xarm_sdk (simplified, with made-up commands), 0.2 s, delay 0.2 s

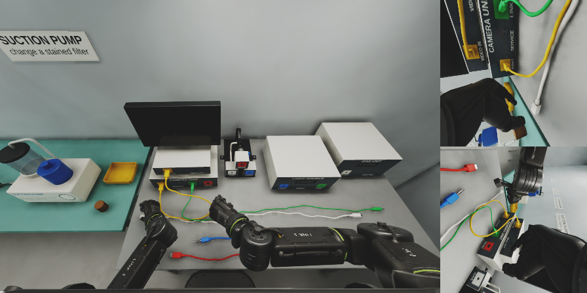R 344 -11 1038, 74 -17 -65, 22 98 0, 15, tips 12 20 104, 13 59 105, 5 36 62, -8 34 56, -18 33 50. L 359 300 905, 1 77 -64, -100 2 0, 14, tips 13 -21 105, 13 -58 105, 6 -37 63, -8 -34 55, -18 -33 50. Base. Head 0 50. Camera 129 0 1589, 65 0 -76, 0 -100 0
right.set_servo_cartesian([344.5, -10.9, 1038.1, 179.7, 49.4, 167.1])
right.set_gripper_position(156)
right.move_thumb(12.3, 20.0, 104.2)
right.move_index(12.9, 58.5, 105.0)
right.move_middle(5.4, 36.3, 62.4)
right.move_ring(-8.2, 33.9, 55.6)
right.move_little(-18.2, 32.6, 50.4)
left.set_servo_cartesian([359.3, 299.5, 905.5, 179.7, 50.1, -91.4])
left.set_gripper_position(148)
left.move_thumb(12.6, -20.6, 104.8)
left.move_index(12.9, -57.9, 105.4)
left.move_middle(5.6, -36.7, 62.7)
left.move_ring(-8.1, -34.0, 55.3)
left.move_little(-18.0, -33.0, 50.4)
base.move(0.0, 0.0, 0.0)
head.move(0.0, 49.8)

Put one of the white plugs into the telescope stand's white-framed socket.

right.set_servo_cartesian([319.9, -127.0, 1022.9, 180.5, 49.9, 150.8])
right.set_gripper_position(161)
right.move_thumb(12.4, 19.7, 104.2)
right.move_index(12.8, 58.8, 105.1)
right.move_middle(5.4, 36.3, 62.5)
right.move_ring(-8.3, 34.1, 55.7)
right.move_little(-17.9, 32.6, 50.0)
left.set_servo_cartesian([359.3, 299.5, 905.7, 179.7, 50.1, -91.6])
left.move_thumb(12.7, -20.4, 104.8)
left.move_index(12.6, -57.3, 105.1)
left.move_middle(5.6, -36.6, 62.8)
left.move_ring(-8.9, -34.0, 55.3)
left.move_little(-17.8, -33.0, 50.5)
base.move(0.2, 0.0, 0.0)
